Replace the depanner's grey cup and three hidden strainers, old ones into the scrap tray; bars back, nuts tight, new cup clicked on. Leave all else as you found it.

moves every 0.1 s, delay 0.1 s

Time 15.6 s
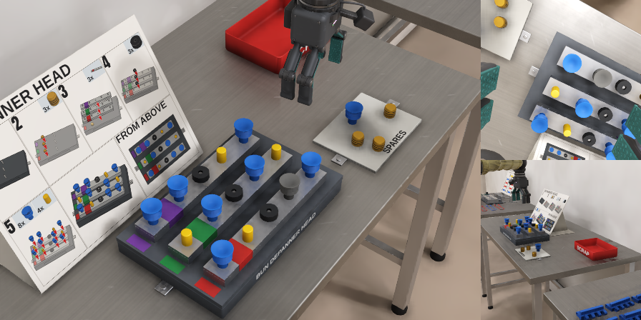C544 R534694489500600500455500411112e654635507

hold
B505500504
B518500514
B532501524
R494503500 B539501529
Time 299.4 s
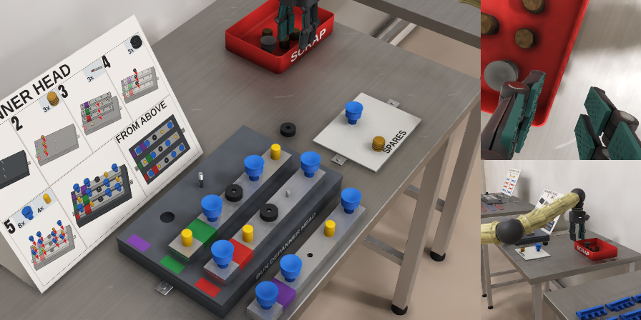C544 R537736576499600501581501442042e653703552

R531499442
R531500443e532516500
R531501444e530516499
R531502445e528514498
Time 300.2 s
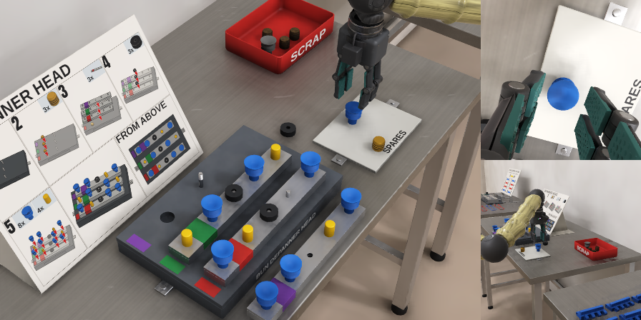C544 R564737528499600501581501442042e678714551

R524504456
R516510470
R509510483
R504506492
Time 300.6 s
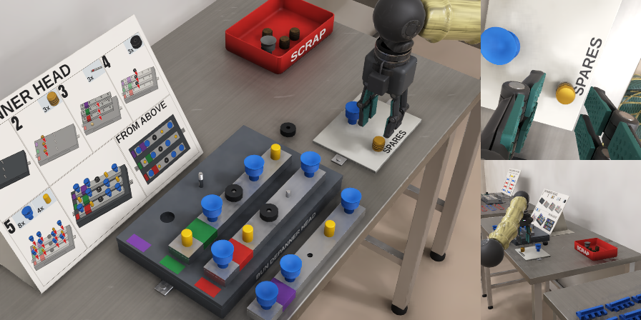C544 R572740514500600500581500442042e682717550

hold
hold
hold
hold
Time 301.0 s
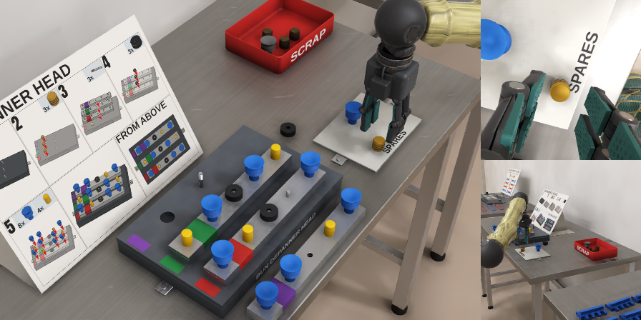C544 R572740514500600500581500442042e682717550

hold
R500500500
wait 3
R499511499
R499521499
R499522499
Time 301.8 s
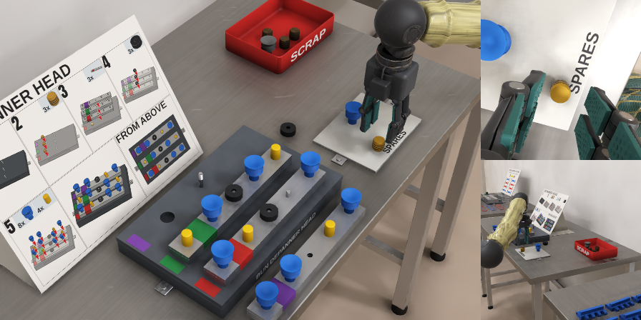C544 R572744514500600500581499442042e683718550

R499516499
R500508499
R500502499
hold
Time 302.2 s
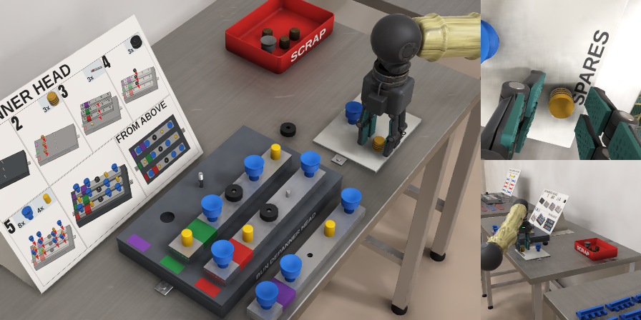C544 R572750514500600500581499442042e684720550

hold
R500499499501500500468
hold
hold
hold
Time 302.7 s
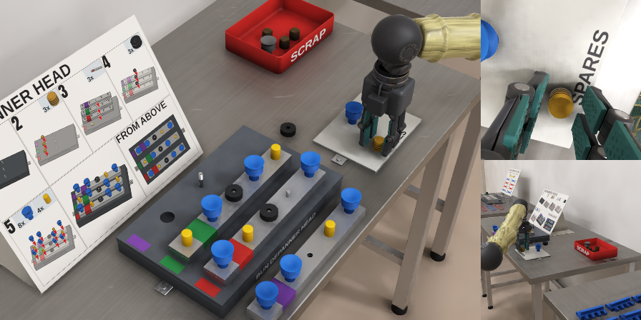C544 R572749514500600500581500442021e684719550

hold
hold
R500492500
R500478500
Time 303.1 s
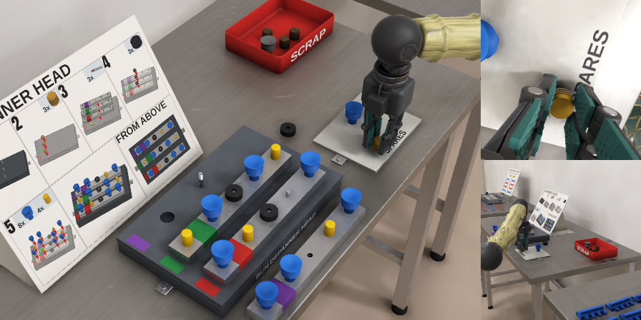C544 R572748514500600500581500442020e683719550

R500462499
R499449498500500500500
R490450494
R474462486
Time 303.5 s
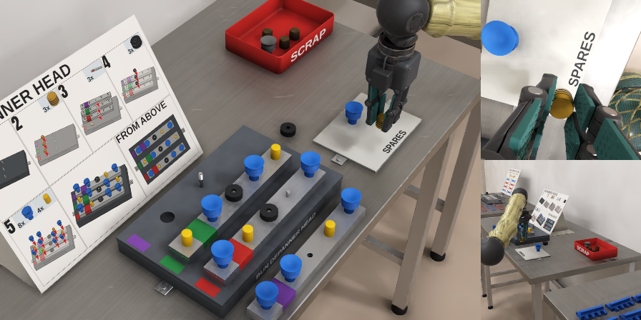C544 R571729513499600500581501442020e678712551

R459477478e454466503
R450489473e448467501
R448497471e447468498
R447499471e447472496
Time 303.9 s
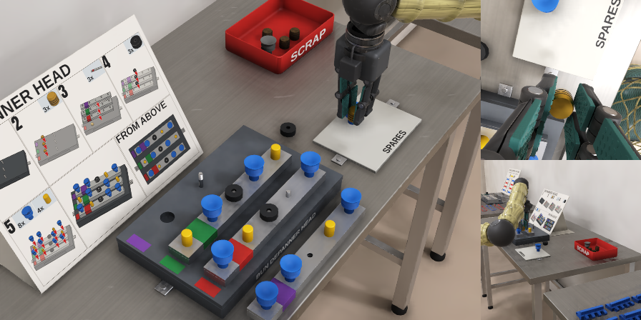C544 R551723503501600500581499442020e656697551

R446499471
R446500471
R447499471
R448499471e447480485
